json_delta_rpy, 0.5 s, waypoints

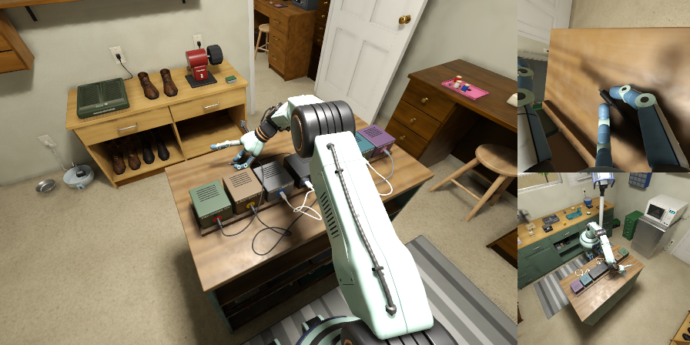R 659 -11 881, 21 64 -74, -23 -70 -67, 81, tips 0 -106 133, 16 9 148, -17 11 147. Base. Camera 43 176 1527, 60 -28 -75, -43 -90 0

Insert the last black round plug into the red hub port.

{"arm": {"position": {"x": -0.2, "y": 0.6, "z": -2.7}, "rotation": {"roll": 0.0, "pitch": 0.2, "yaw": 0.8}, "grip": 0.47, "thumb": {"thumb_x": 0.0, "thumb_y": 0.4, "thumb_z": 0.8}, "index": {"index_x": -9.1, "index_y": -4.9, "index_z": -1.6}, "middle": {"middle_x": 7.1, "middle_y": -3.5, "middle_z": 1.1}}, "base": {"forward": 0.0, "left": -0.4, "turn_left": 0.0}}
